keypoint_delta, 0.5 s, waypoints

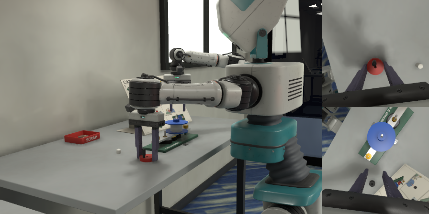R 76 268 1675, 0 100 0, -100 0 7, 50. L -57 379 1269, 0 100 0, -86 0 52, 57. Base. Camera 394, 0 15 99, 100 2 0

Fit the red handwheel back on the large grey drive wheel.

R509572598496499530505499469 L500500500508500495491500505
